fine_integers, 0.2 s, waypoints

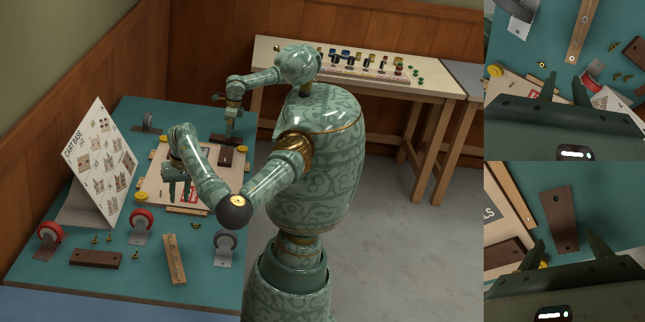R 378 -356 57, 0 -1 -100, 4 -100 1, 80. L 390 337 159, 0 0 -100, 87 49 -1, 31. Base. Camera 40 1597 1073, 12 -86 -50, -97 -20 12
37816,-35632,5712,31322,649,66,7987,39010,33669,15851,-15852,-27105,80,3081,0,0,0

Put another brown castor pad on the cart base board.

37929,-35512,3872,31319,755,61,7388,39076,33726,15864,-15880,-27122,43,3081,8,10,-9
